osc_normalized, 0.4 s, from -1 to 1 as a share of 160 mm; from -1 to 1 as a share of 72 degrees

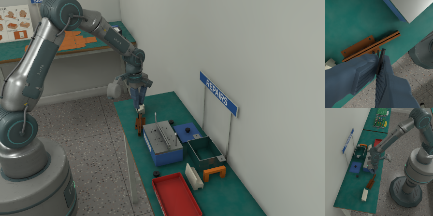R 455 346 144, -1 1 -100, -78 -63 0, 3. Base. Camera 438 -901 898, 9 84 -53, 99 -13 -3

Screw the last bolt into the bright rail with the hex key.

[-0.052, 0.095, -0.050, 0.002, 0.003, 0.457, 1.00, 0.000, 0.000, 0.000]
